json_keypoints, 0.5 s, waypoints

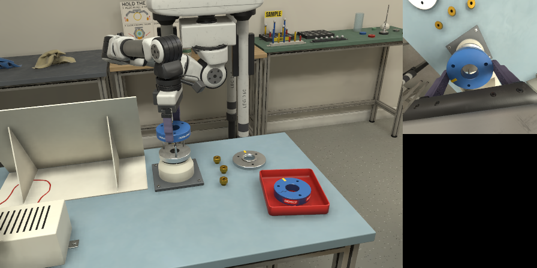R 651 -158 156, -1 0 -100, 97 -23 0, 95. Base. Camera 1557 -156 588, -89 7 -45, 10 99 -4
{"arm": {"points": [651.9, -157.6, 276.0, 595.2, -144.7, 156.3, 707.4, -170.7, 155.8]}, "base": [0.0, 0.0, 0.000]}

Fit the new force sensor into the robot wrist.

{"arm": {"points": [652.5, -158.2, 264.4, 602.2, -146.8, 144.6, 701.6, -169.7, 144.1]}, "base": [0.1, 0.4, 0.000]}
